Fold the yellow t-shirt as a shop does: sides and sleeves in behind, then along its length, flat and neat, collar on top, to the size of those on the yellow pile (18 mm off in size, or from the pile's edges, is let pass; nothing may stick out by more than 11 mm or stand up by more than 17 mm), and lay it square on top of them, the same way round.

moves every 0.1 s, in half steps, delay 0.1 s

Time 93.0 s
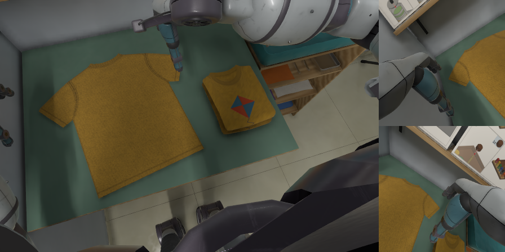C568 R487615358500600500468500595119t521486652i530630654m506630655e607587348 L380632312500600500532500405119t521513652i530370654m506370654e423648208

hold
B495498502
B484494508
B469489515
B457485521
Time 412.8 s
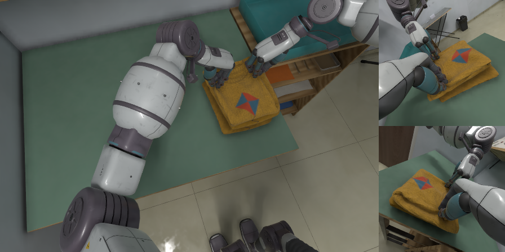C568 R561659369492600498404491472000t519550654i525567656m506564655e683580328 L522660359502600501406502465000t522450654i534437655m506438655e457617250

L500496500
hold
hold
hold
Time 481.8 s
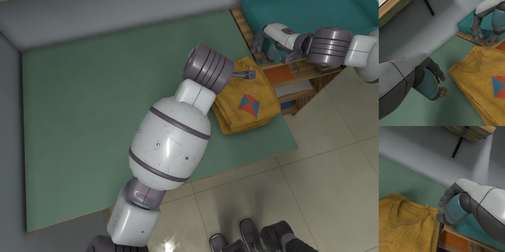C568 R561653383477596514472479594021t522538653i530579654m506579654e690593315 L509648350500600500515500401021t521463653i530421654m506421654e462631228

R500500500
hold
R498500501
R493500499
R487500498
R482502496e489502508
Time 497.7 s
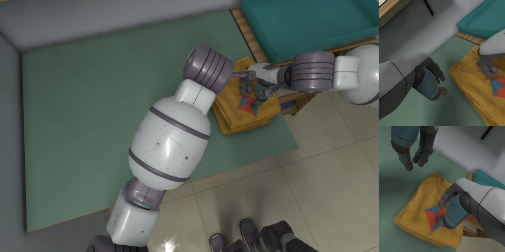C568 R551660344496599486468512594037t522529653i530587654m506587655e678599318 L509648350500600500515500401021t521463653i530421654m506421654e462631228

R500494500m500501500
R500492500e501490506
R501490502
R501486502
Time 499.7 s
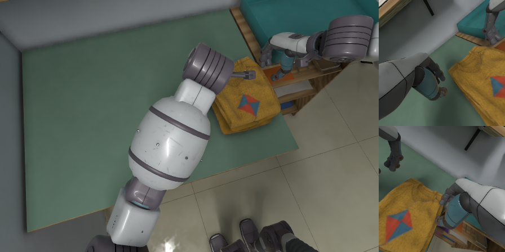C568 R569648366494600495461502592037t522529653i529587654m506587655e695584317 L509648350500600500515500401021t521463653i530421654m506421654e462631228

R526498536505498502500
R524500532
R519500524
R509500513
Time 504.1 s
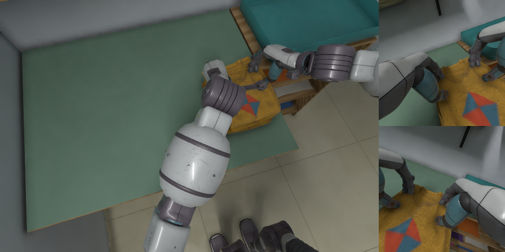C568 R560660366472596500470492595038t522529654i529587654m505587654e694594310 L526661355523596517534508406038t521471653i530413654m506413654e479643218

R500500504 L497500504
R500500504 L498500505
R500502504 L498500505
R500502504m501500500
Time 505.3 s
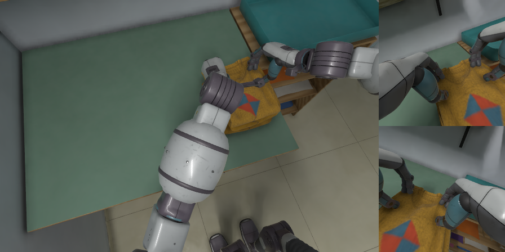C568 R560660368472596500470492595039t521528653i529587654m505588654e693594311 L525661357523596517534508406038t521471653i530413654m506413654e479642219

hold
Rt501501501
R501502502
L500502500
R500502500
R500504500 L501502502
Rm500500501 L499502503
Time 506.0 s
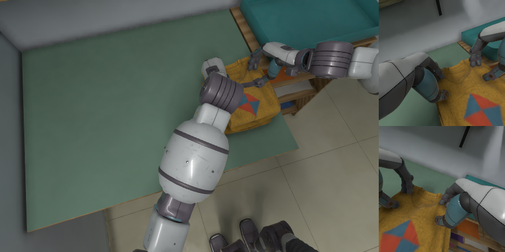C568 R560661368472596500470492595038t522529654i529587654m505588654e693595311 L525662357523596517534508406038t521471653i530413654m506413654e479642219

hold
R499502503 L499502503
R500502504t499500499 L499502503
R498502505m501500499 L497502504
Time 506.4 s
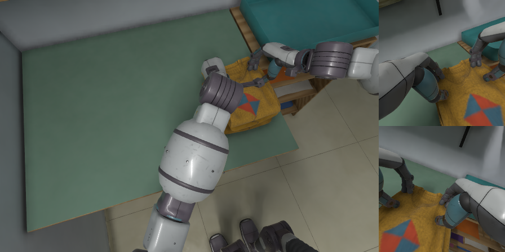C568 R560661369472596500470492595038t522529654i529587654m505587655e693595311 L525662357523596517534508406038t521471653i530413654m506413654e479642219

R498500505 L498500505
R498500505 L498500505
R501502506t500501500 L498502505
R500502504 L497502504
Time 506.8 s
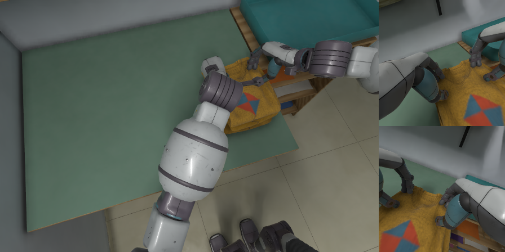C568 R560661370472596500470492595038t521528653i529587654m506587654e693595311 L524662358523596517534508406038t521471653i530413654m506413654e479642220

R500500504 L497500504
R499500503m499501501 L499500503
hold
Rm499501501
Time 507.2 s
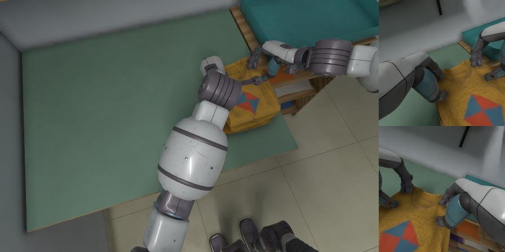C568 R560661370472596500470492595038t521529653i529587654m505587655e692595311 L524662359523596517534508406038t521471653i530413654m506413654e479642221

hold
Lt501500500
Rt500501501
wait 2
R500502500498500501500 L500502500499500498500
Rm501501500 L498502501497500499500t499500500
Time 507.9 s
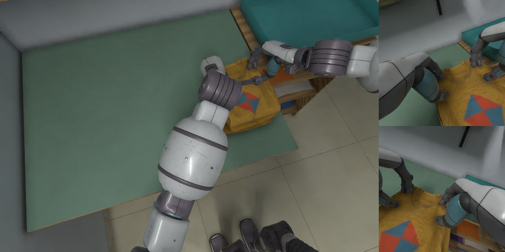C568 R560661370471596499470492595037t521529654i529587654m505587655e692594311 L524662359524596517534508406038t522471653i530413654m506413654e479642221

R499502503497500499500 L499502503497502499500
R499502503495498498500t500500499 L501502502495502498500
R499502503495498498500 L498502501495502498500
R499502503496498497500t500499499 L499502503495502498500
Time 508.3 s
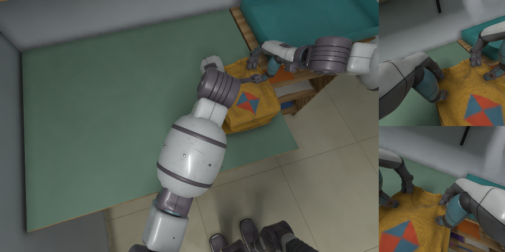C568 R560661370472596496469495595038t521529653i529587654m506588655e692594312 L524662359525596513533505406038t521471653i530413654m506413654e479641222

R499502503497500499500 L499502503m500499501
Rm499500500
R500502504 L498502501
L497502504
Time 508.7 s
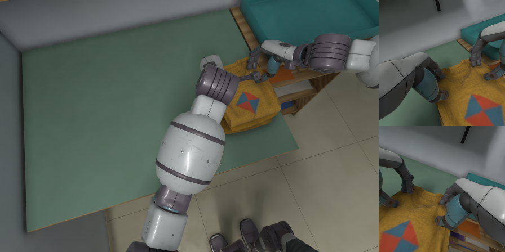C568 R560661371473596495469496595038t522528653i529587654m506587654e692593313 L524662359525596512533503405038t521471653i530413654m506413655e478641223

R498502505 L498502505
R498502505 L498502505
R499500507 L498502505e493496504
R498500505 L498500505
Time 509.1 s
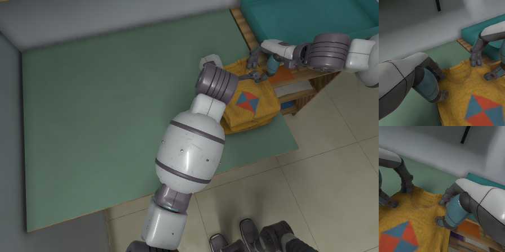C568 R559661372473596495469496595038t522528653i529587654m505586654e691593313 L524662360525596512533503406038t521472653i530413654m506413654e478641224

R498502505t499501500 L498500505
R497502504t499502501m501502500 L498502505t500499500
Lm500498500
Rm501502501
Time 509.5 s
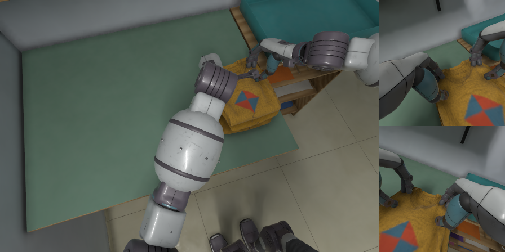C568 R559661372473596495470496595038t521528654i529587654m506587654e691594314 L523662361525596512533503405038t521472653i530413654m506413654e477640225

hold
Rm500501501
hold
Rm499501500
Rt500501499
hold
Lt500499500
Lm501499501
hold
Rm500500501 Lt499498500m500499501
R499502503 L499502503
R500502504
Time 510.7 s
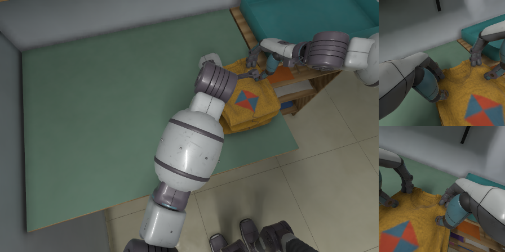C568 R559661372473596495469496595038t521529653i529587654m506587655e691594313 L523662361525596512533503406038t521471653i530413654m506412655e477640225

R498502505 L498500505
R498502505m500501500
R498502505 L498502505t500500499m500499500
R498502505m500502500
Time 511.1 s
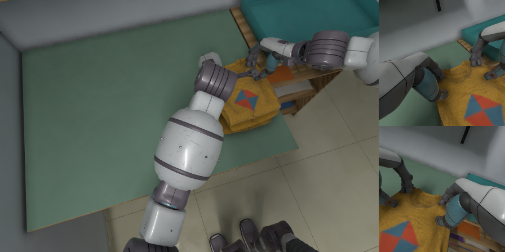C568 R559661373473596495469496595037t521529653i529587654m506586654e690594314 L523662361525596512533503405037t521470653i530413654m506413655e477640226

Rt501500500 L497502504
hold
hold
Rt499500500
Lt500500501m499499500
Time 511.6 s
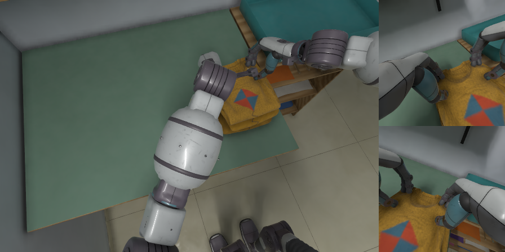C568 R559662374473596495469496595039t521528653i529587654m506588654e690594314 L523662362525596512533503405038t521471653i530413654m506413654e477640226

hold
hold
Rt500501500 Lm500499500
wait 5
Rm501500500 L501502502t500500499
R499504503 L501504502
hold
R500504500 L500504500m501499501
R500504500 L500504500t501499500
Rm499501501 Lt500498500i500501500
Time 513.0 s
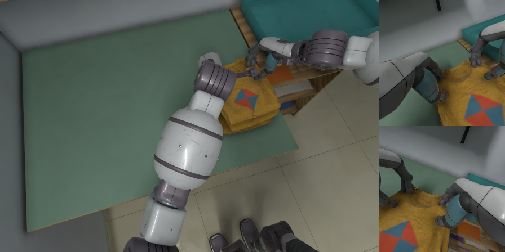C568 R559662374473596495469496595038t522528653i529587654m507587654e690594314 L523663362525596512533503405038t521472653i530413654m506413654e478640226

Rt499502500 L500504500t500495499i500504499m500501499
R500504500 Lt500495499
R501504497 L500504500t500496500
R501504497 L501504497
R500504496 L500502496
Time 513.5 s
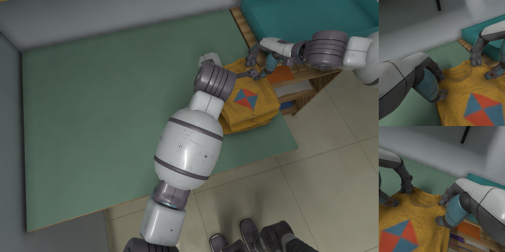C568 R559662374473596495469496595038t521529653i529587654m506588655e690594314 L523663362525596512533503405033t522468652i530416654m506413653e478640225

R500504496 L500502496t500499500i500500501m500501501
R502504495m500499499 L502504495t499501500i500499501
R502504495t500499499m500498499
R500504496 L500504496m499503500
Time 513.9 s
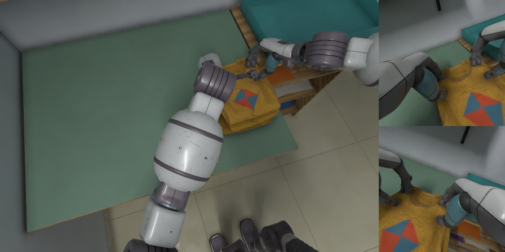C568 R559662373473596495469496595036t521531653i529587654m506589655e691594313 L523663361525596512533504405032t522467653i530416654m506412654e477640224

Rt500497500m500498500
L501504497t499502501m500502500
Rt500497501
Rm500498500 Lm500502500
Rt499497501
Li500501500
hold
R499504498497498499500 L502504499497500499500
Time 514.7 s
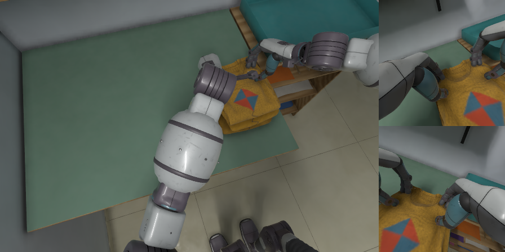C568 R559662373473596495470496595038t521529653i529587654m506587654e691594313 L523663360525596512533504406032t522467653i530416654m506413655e477640224

Lt499501500
R499504498496500497500 L502504499496500497500m500503500
R501504497495500498500 L502506499495502498500
Rt500498500
